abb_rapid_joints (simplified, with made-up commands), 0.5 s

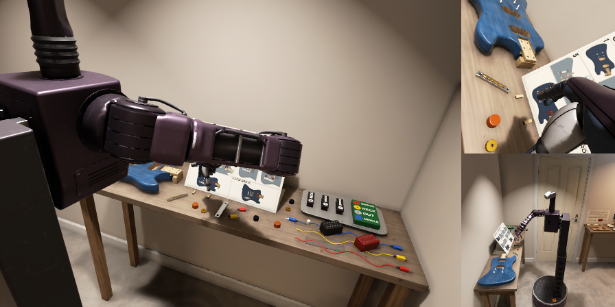R joints 72 43 -102 110 48 -40 34, 458 -44 140, 0 0 -100, 64 77 0, 81, tips 13 -11 103, 20 89 104, 5 90 105, -8 33 56, -18 32 51. Torso joints 835. Base. Camera -216 -502 657, 79 42 -44, 50 -86 7
MoveAbsJ [72.0,42.6,-101.6,109.9,48.3,-39.7,33.7], v10, fine, tool0;
g_MoveTo 80.6;
Set_thumb [12.7,-10.6,103.2];
Set_index [19.9,88.9,104.3];
Set_middle [5.3,89.6,105.3];
Set_ring [-8.5,33.5,55.6];
Set_little [-17.8,32.4,50.5];
Set_torso [835.2];
Set_base [0.0,0.0,0.0];

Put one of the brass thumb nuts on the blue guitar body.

MoveAbsJ [74.6,41.9,-105.8,106.9,56.4,-33.5,21.6], v40, fine, tool0;
g_MoveTo 61.2;
Set_thumb [12.7,3.0,104.5];
Set_index [19.9,73.3,105.2];
Set_middle [5.2,76.4,105.3];
Set_ring [-8.6,33.4,56.1];
Set_little [-17.8,32.2,50.7];
Set_base [-0.1,-0.1,0.0];
